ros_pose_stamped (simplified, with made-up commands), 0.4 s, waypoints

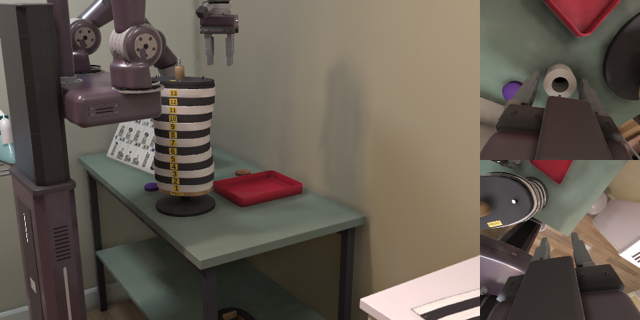R 311 -188 1190, 0 0 -100, 61 -79 0, 45. L 408 126 751, 7 -16 -99, -89 -45 1, 78. Base. Camera -551 -1479 1366, 56 78 -28, 81 -59 -1
right_pose: {position: {x: 0.3110, y: -0.1878, z: 1.1900}, orientation: {x: -0.946, y: -0.324, z: -0.002, w: 0.000}}
right_gripper: {position: 0.0449}
left_pose: {position: {x: 0.4077, y: 0.1256, z: 0.7512}, orientation: {x: 0.849, y: -0.522, z: 0.070, w: 0.050}}
left_gripper: {position: 0.0780}
base: {forward: 0.0000, left: 0.0000, turn_left: 0.000}

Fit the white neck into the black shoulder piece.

right_pose: {position: {x: 0.3103, y: -0.1878, z: 1.1901}, orientation: {x: -0.946, y: -0.324, z: -0.002, w: 0.000}}
left_pose: {position: {x: 0.4077, y: 0.1253, z: 0.7475}, orientation: {x: 0.849, y: -0.522, z: 0.070, w: 0.050}}
left_gripper: {position: 0.0303}
base: {forward: -0.0001, left: 0.0000, turn_left: 0.000}
